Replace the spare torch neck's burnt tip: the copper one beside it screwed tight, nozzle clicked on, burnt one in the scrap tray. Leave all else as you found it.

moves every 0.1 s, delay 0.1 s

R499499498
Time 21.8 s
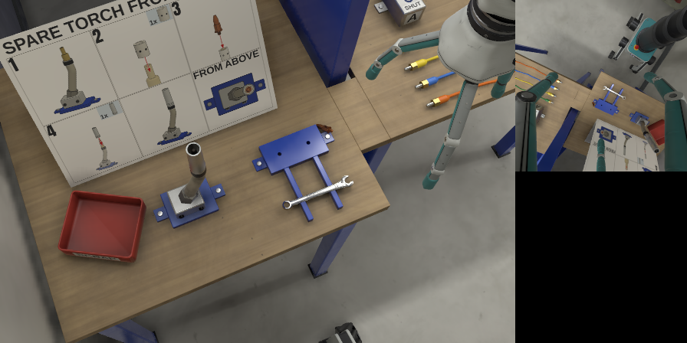C569 R556659334500600500407500464175t500404700i583548700m417548700e642601319

R499499499
hold
Re503499499
hold
R499500498e504494497
Re504493497
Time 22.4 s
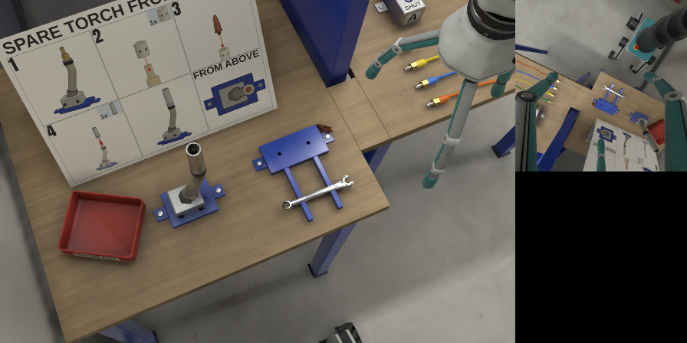C569 R556659334500600500407500464175t500404700i583548700m417548700e642600319

Re504490497
Re504488497
Re504487497
Re504486497
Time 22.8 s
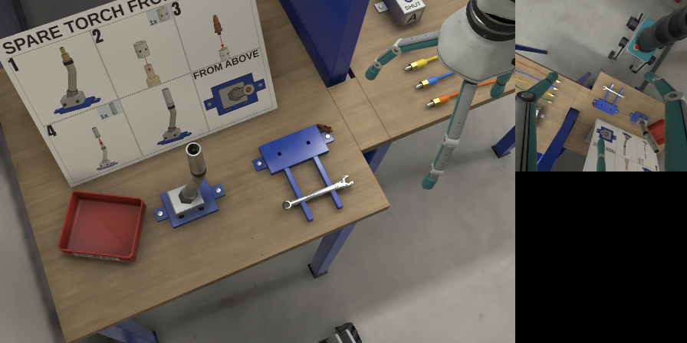C569 R556659334500600500407500464175t500404700i583548700m417548700e642597318

Re504485497
Re504485498
Re504483498
Re504482498
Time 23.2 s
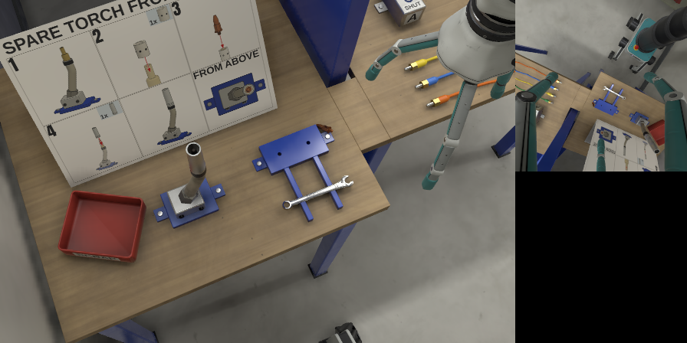C569 R556659334500600500407500464175t500404700i583548700m417548700e643592318

Re504482498
Re504483499
Re503482499
Re503482499
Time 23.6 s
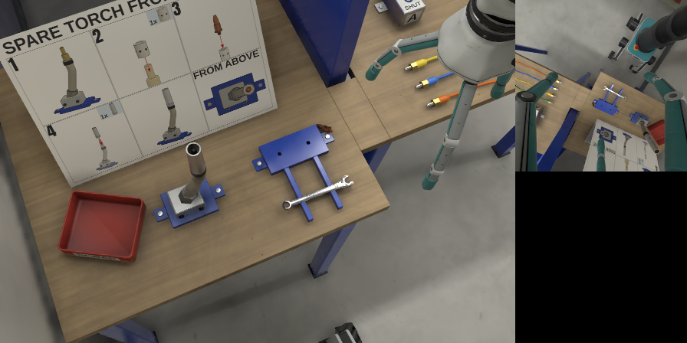C569 R556659334500600500407500464175t500404700i583548700m417548700e643584318

Re503483500
Re503483500
Re503482500
Re502482500
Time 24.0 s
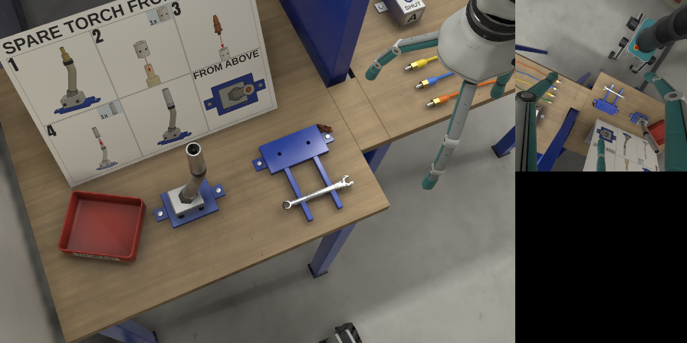C569 R556659334500600500407500464175t500404700i583548700m417548700e642578318

Re502484501
Re502483501
R500498499e501483501
Re501483501
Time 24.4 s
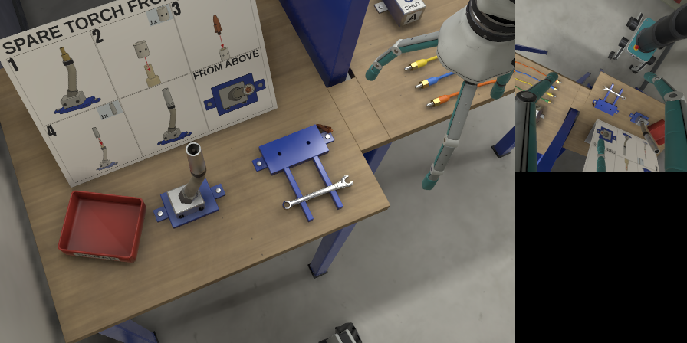C569 R556659334500600500407500464175t500404700i583548700m417548700e642574319

R500498498e501484502
Re501485502
hold
Re501491501
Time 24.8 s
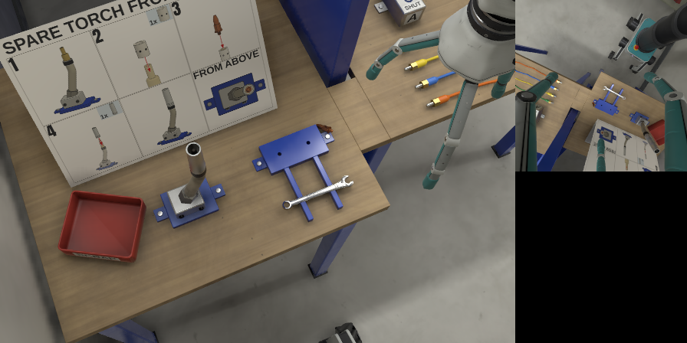C569 R556659334500600500407500464175t500404700i583548700m417548700e641567320

hold
hold
R499498499
hold
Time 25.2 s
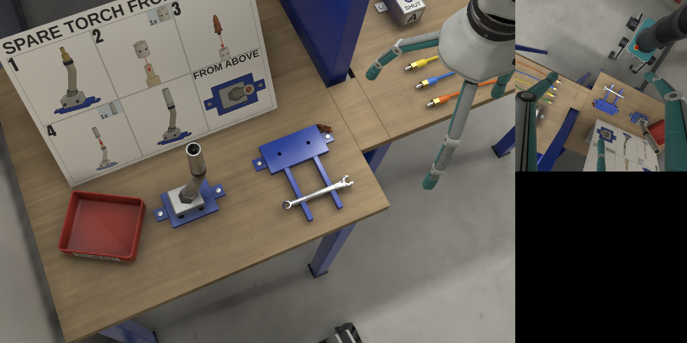C569 R556659334500600500407500464175t500404700i583548700m417548700e641566320

hold
R481500498500499500500t500505500i496498500m504498500e485495509
R463503498500497500500t500510500i491495500m509495500
R447506497500496500500t500512500i490494500m510494500
R440508498500496500500t500511500i491495500m509495500
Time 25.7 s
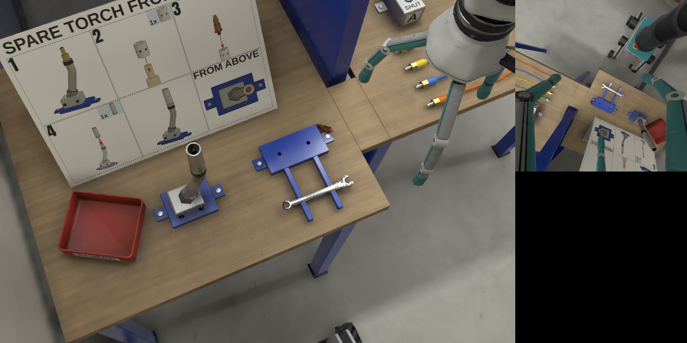C569 R549660334500600500408500462159t500414700i574543700m426543700e633564325

R438508497501496500500t500511500i491495500m509495500
R438507497501496500500t500511500i491495500m509495500
R438507497501495501500t500511500i491495500m509495500e442502518
R438507497500495501500t500511500i491494500m509494500e443503515
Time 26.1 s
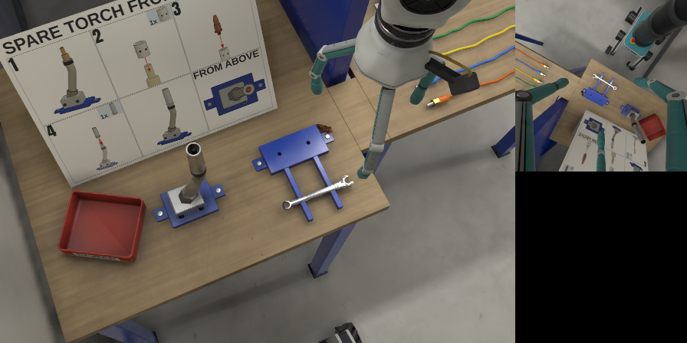C569 R530663334501600500409501458133t500428700i563537700m437537700e614564332

R438508498500496501500t500511500i490494500m510494500e443504512
R439508497500496501500t500511500i490494500m510494500
R439508497501496501500t500511500i490495500m510495500
R438507497501495501500t500511500i490495500m510495500
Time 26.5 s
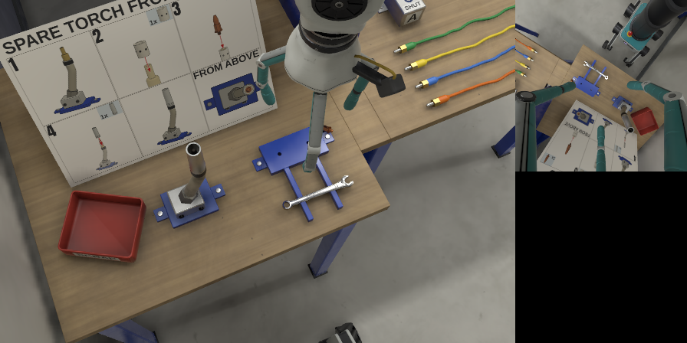C569 R514665334501600500411500454107t500441700i552530700m448530700e600565335

R438508497501495501500t500512500i490494500m510494500
R438507497501495500500t500512500i490494500m510494500
R439508497500496500500t500512500i490494500m510494500
R438507497500496501500t500512500i490494500m510494500
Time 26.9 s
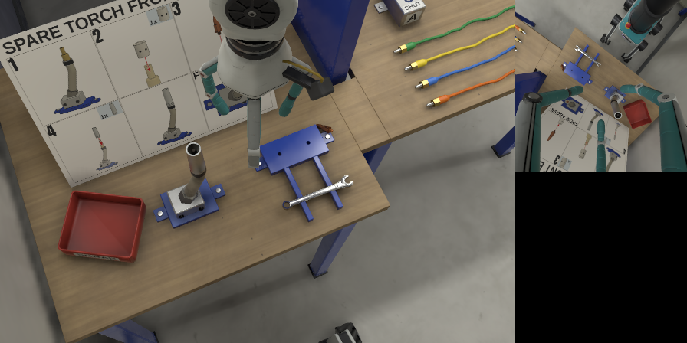C569 R493668333501600500414501449074t500458700i538522700m462522700e577569336

R438508498500496501500t500512500i489494500m511494500
R441508498501496501500t500506500i489494500m511494500
R456505498t500505500i495497500m505497500
R474502497501498501500
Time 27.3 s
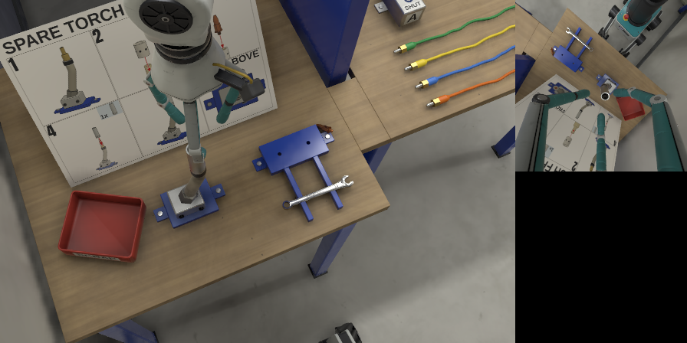C569 R477671333501600500416500446049t500469700i527516700m473516700e564572334

Rt500510498i491495498m509495498
Rt500501500i498499500m502499500
hold
hold
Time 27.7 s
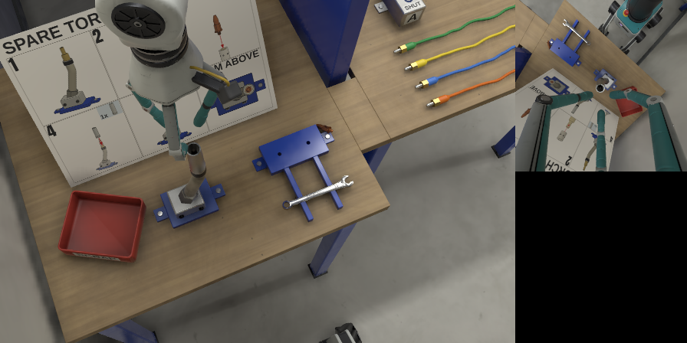C569 R473671333500600500416500445038t500474699i522513699m478513699e559574332

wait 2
R499499498
hold
R499498498
hold
R499498498
R499499498
hold
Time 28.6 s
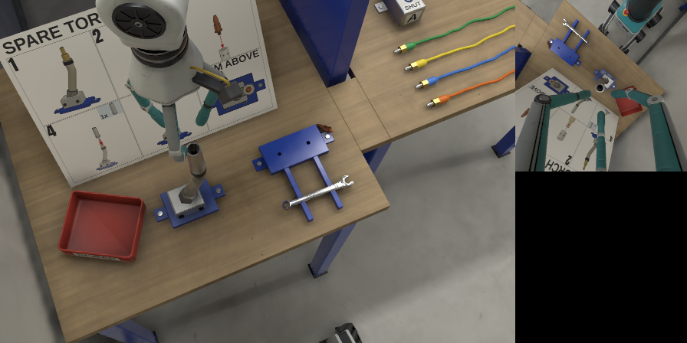C569 R473671333500600500417500445043t500472700i524514700m476514700e559574332

hold
R502511498
R504523498
R506534498
R507538499
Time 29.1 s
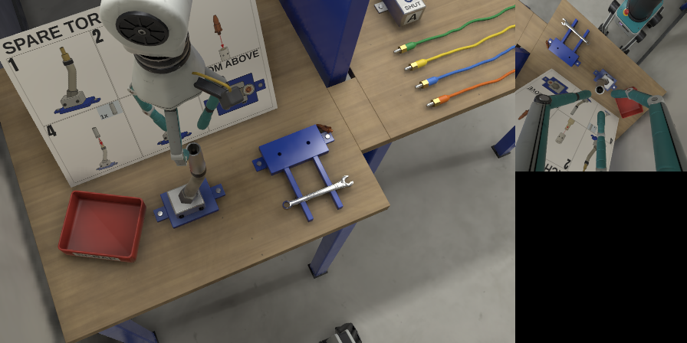C569 R474676332500600500417500445043t500472700i524514700m476514700e559576333

R506538499
R504538498
R502536498e496520499
R500536498e495520498
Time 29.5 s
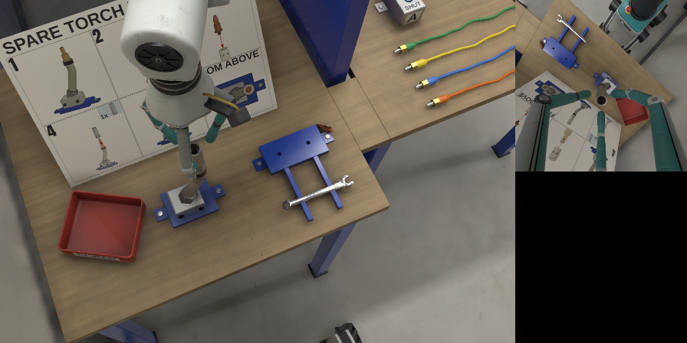C569 R475688332500600500416500445043t500472700i524514700m476514700e559583333

R500535499e492519497
R499533499e493519497
R500524499e495516498
hold
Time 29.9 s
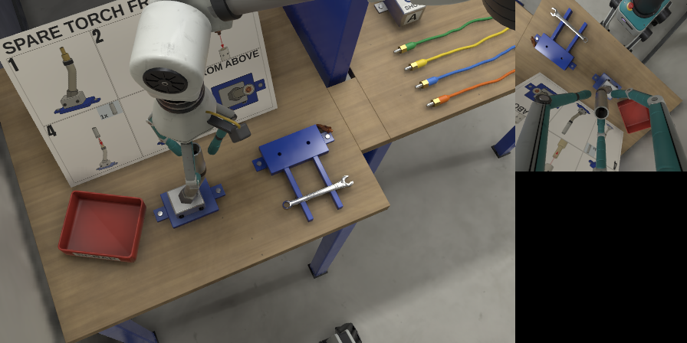C569 R475698332500600500416500445043t500472700i524514700m476514700e556588332

R500505499
hold
hold
Rt500504500i497498500m503498500
Rt500506500i495497500m505497500
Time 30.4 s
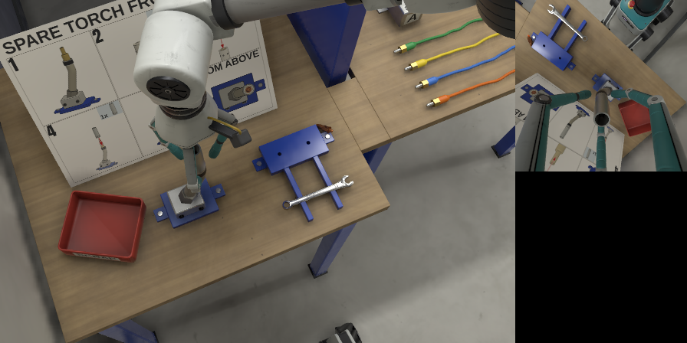C569 R475700332500600500417500445043t500472700i524514700m476514700e557589332

Rt500506500
Rt500506500i495497500m505497500
Rt500506500i495497500m505497500
Rt500506500i495497500m505497500
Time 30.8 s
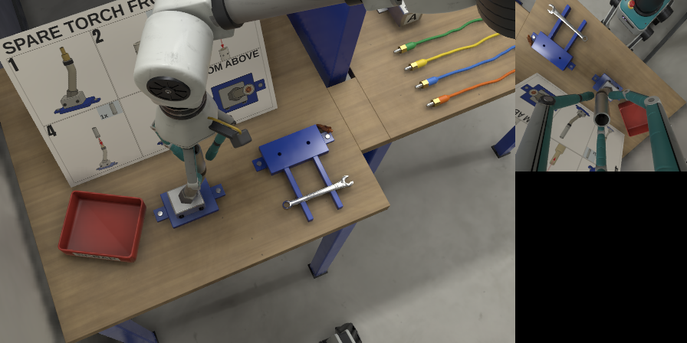C569 R475700332500600500417500445028t500480700i518511700m482511700e557589332

Rt500506500i495497500m505497500
Rt500501500i499499500m505497500
Rt500513495i484491493m516491493
Rt500526489i468481484m531482484
Rt500528488i465480482m534481482
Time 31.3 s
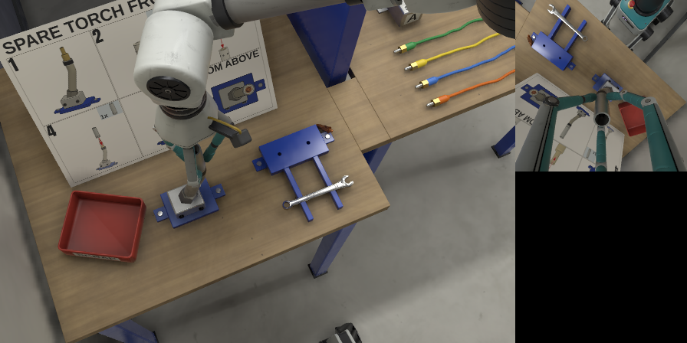C569 R476700333500600500416500445019t500486699i515508699m486508699e557589332

Rt500524490i468482485m531482485
hold
Rt500523491
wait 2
R499496498
R499493497
R499490497i467483485m531483485
R498489497t500526489i463481482m535480482
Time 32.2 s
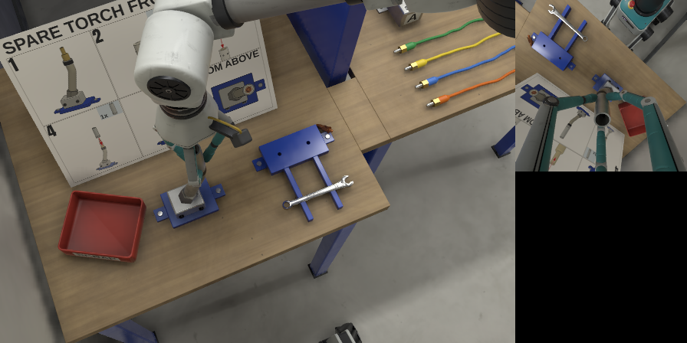C569 R476699332500600500417500445018t500486699i514508699m486508699e557589332

R498488497500497500500t500530487i460479478m539478478
R498488497500494500500t500533485i456476475m544476475
R498488497500492500500m544476474
R498488498500491500500t500533484i458476475m543476475
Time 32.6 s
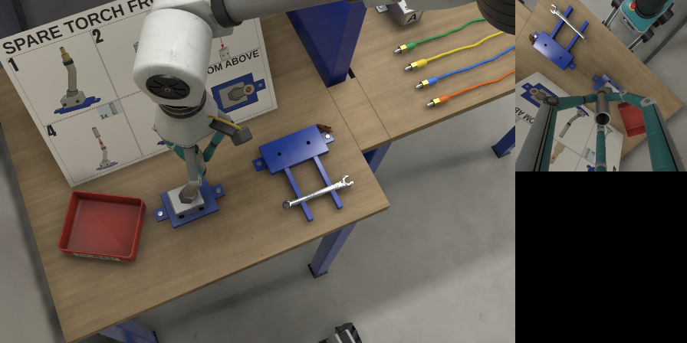C569 R476699332500600500419500441018t500487699i514508699m485507700e557589332

R498488498501490500500
R498487498501491501500
R498488498501493501500
hold
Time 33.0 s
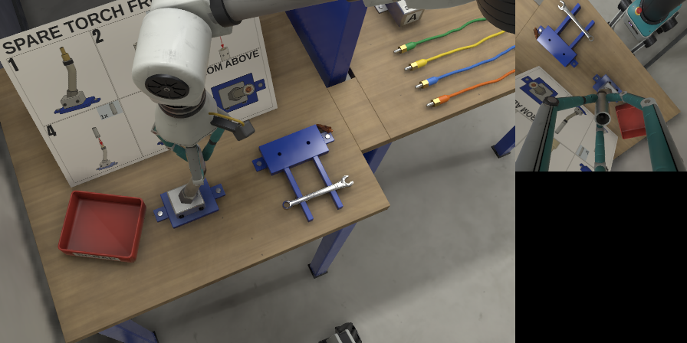C569 R476698332500600500425500434017t500487698i513509699m484505700e557588332

hold
hold
hold
Rt500517494i478486490m524489490
Rt500499500i500500501m501500500
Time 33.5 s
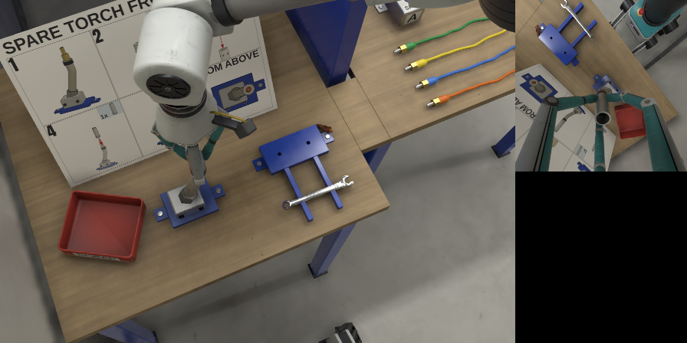C569 R476698332500600500426500433018t500487698i513509699m484505700e557588332

Ri501500500m499501500
Rt500499500i501501500m499501500
Rt500500499i501501499m498502499
Rt500499499i502502499
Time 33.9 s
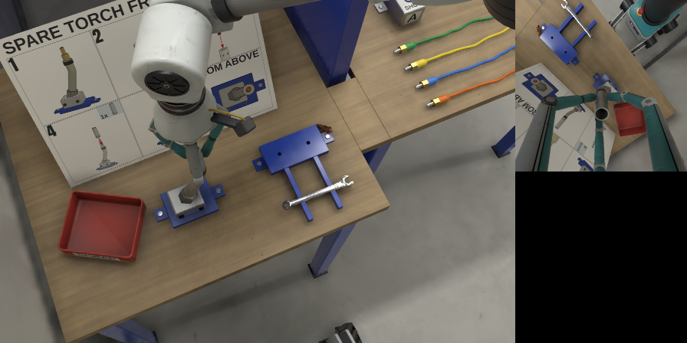C569 R475696332500600501426500433023t500483699i515510700m482506700e557587332

Rt500495500i504502500m496504500
Rt500493501i504501500m498504500
Rm499504500
Rt500498501
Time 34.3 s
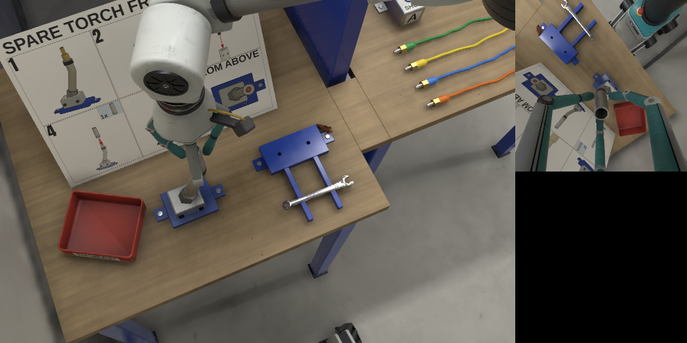C569 R475696332500600501426500433033t500477699i519512700m479510699e557587332

R500503499t500499500i502500500m499502500
R500510499
R500513498
hold
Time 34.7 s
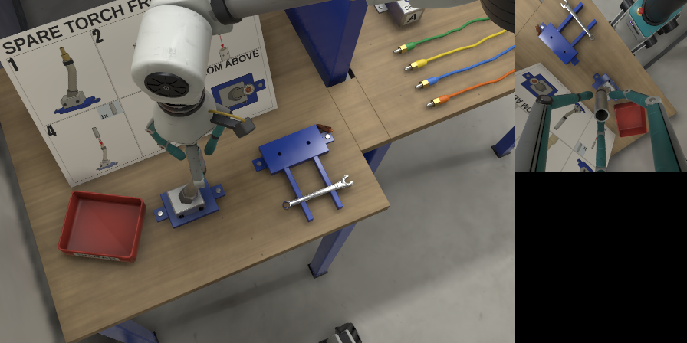C569 R475698332500600501426500433036t500476699i521512700m479512699e557589332

R499505499
hold
hold
hold
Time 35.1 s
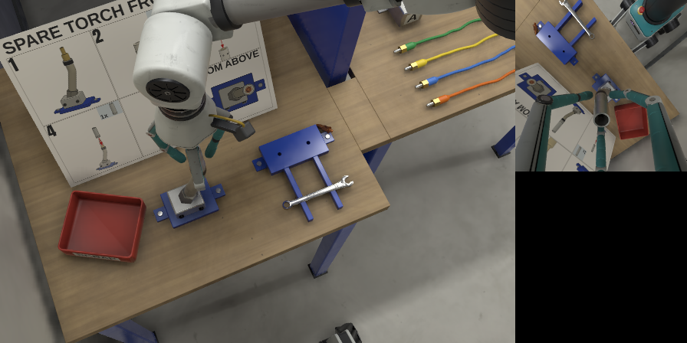C569 R475700332500600501426500433036t500476699i521512700m478512699e556590332

Rt500504501i495498500m504498500
hold
Rt500504500i495498500m504498500
Rt500506500i496497500m504498500
Rt500506500i496497500m504498500
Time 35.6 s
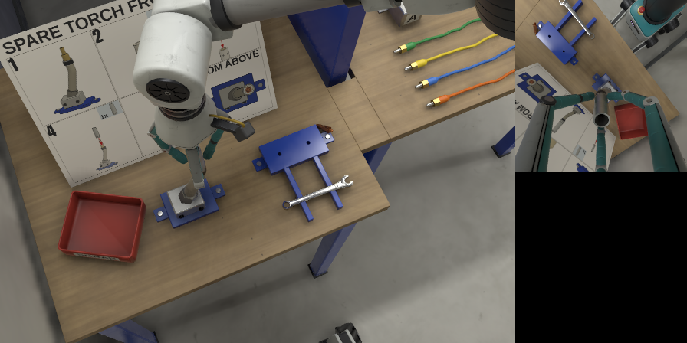C569 R475700332500600501426500433026t500480700i516510700m483510699e556590332

Rt500505500i495497500m504498500
Rt500500499i500500499m501500500
Rt500514495i483490493m516491494
Rt500527489i468481484m531482485
Rt500537484i456474475m542475476
Rt500529488i465479482m533479482
Rt500524490i470482485m529481485
